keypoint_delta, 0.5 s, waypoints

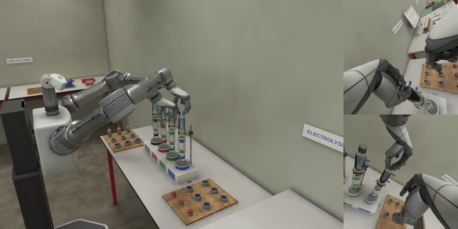R -30 519 1287, 0 100 0, 95 0 31, 32, tips 13 17 134, 17 84 136, 7 47 80, -11 43 71. L 45 509 1405, 1 100 0, -95 1 33, 16, tips 15 -31 134, 26 -64 135, 7 -64 135, -12 -47 60. Base. Camera 924, -1 35 94, 100 2 0

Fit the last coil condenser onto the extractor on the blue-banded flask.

R501500500495501499504501502t500500500m500500500r500500500 L501486500493501502505501497t499504500i500495500m500496500r500501500 B500500500
